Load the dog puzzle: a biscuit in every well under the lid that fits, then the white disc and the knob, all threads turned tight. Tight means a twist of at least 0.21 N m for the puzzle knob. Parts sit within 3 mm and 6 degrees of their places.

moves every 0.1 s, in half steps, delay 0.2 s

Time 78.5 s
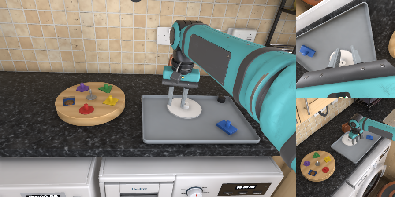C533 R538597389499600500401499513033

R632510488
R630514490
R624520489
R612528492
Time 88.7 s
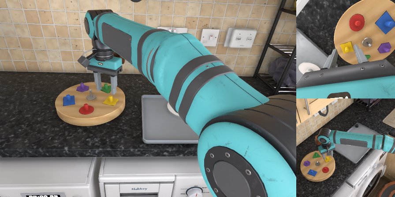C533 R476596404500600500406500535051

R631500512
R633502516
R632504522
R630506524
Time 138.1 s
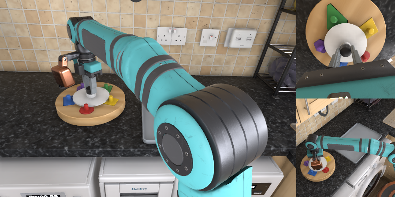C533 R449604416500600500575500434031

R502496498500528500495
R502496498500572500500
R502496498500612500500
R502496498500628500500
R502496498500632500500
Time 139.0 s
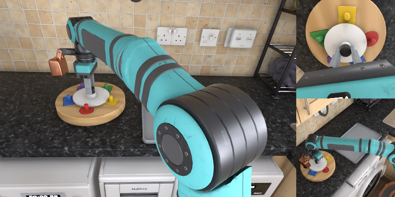C533 R449604416500600500478500402031

R502496498500632502500
R502496498500632500500
R502496498500634500500
R502496498500634500500
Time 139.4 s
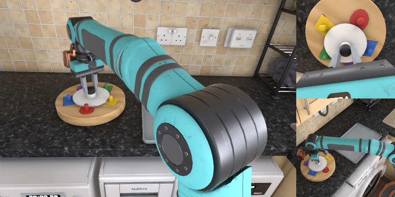C533 R449604416500600500413500450031

R502496498500634500500
R502498498500632500500
R502498498500632500500
R502498498500632500500
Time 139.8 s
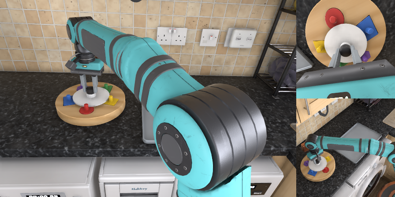C533 R448604416500600500408500540031

R502498498500634500500
R502498498500620500500
R502496498500600500500
R502496498502574500500
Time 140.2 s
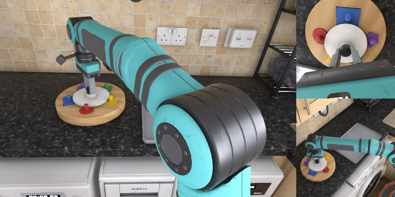C533 R448604416500600500457500590031

R502496498502556500500
R502496498500538500500
hold
hold
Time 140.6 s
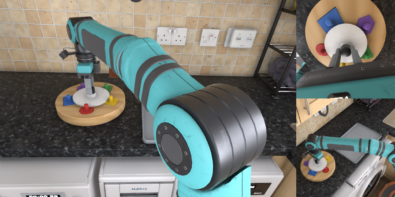C533 R448604416500600500501500600031

hold
R502496498500502500525
hold
hold
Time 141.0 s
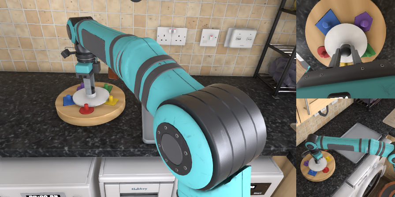C533 R448604416500600500506500600032

R502498498
hold
R502484498
R502462498
R502432498
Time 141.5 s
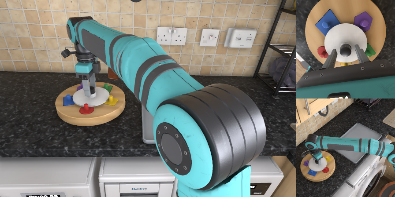C533 R449604416500600500507500600056

R502406498
R502398496
R502406496
R502434496
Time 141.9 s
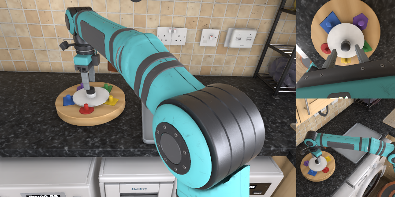C533 R449592416500600500507500600056

R502464498
hold
hold
hold
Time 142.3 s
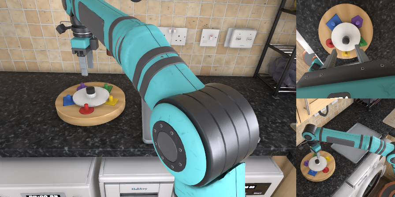C533 R449581416500600500507500600056

hold
hold
hold
hold
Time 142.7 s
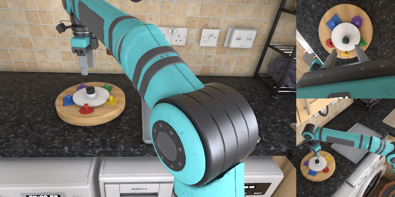C533 R449581416500600500507500600056

hold
hold
hold
hold
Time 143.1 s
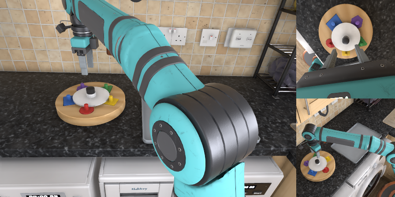C533 R449581416500600500507500600056

done
